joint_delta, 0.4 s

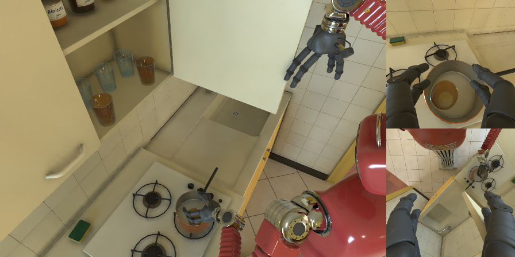R joints 160 -8 -117 47 -16 115 145, 320 62 1778, 0 0 -100, 0 100 0, 126, tips 18 -74 147, 18 74 147, -18 74 147, -18 -74 147. L joints -43 37 4 140 157 64 -20, 317 433 1153, 71 44 -55, 53 -85 0, 84, tips 18 50 147, 18 -50 146, -18 -50 146, -18 50 147. Torso joints 760. Camera -200 576 2232, 66 -18 -73, -27 -96 0

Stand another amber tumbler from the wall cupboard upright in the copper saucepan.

R500499500500500499500500 L685405436494444734454501t500500500i500500500m500499500r500500500
